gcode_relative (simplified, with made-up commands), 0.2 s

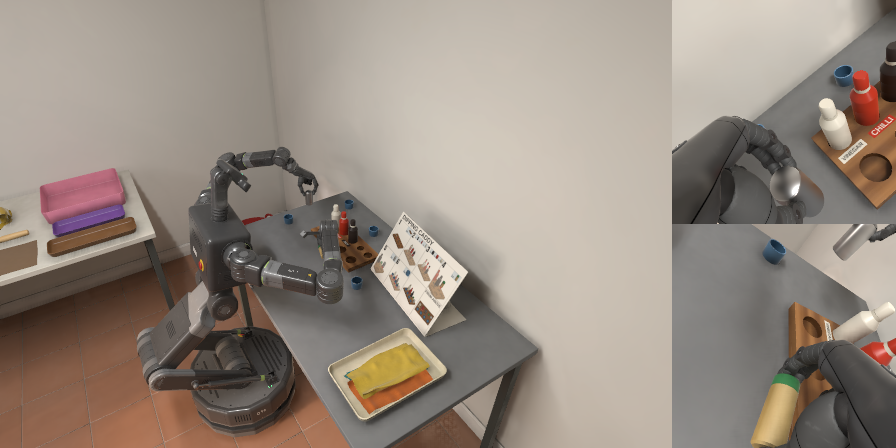R 448 -97 66, 0 0 -100, 34 94 0, 67, tips 14 6 124, 24 88 126, 6 88 125, -10 43 56, -22 41 51. L 537 197 187, -3 -17 -98, -98 21 -1, 28, tips 16 -25 124, 24 -68 125, 6 -68 126, -10 -43 56, -22 -42 51. Base. Camera -231 -1437 1281, 40 71 -58, 86 -50 -2

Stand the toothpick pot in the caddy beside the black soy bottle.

T1 G91 G1 X-9.2 Y5.7 Z-5.9 A0.0 B-0.1 C5.1 S52.0
T2 G91 G1 X0.0 Y0.0 Z0.0 A0.0 B0.0 C0.0 S12.9
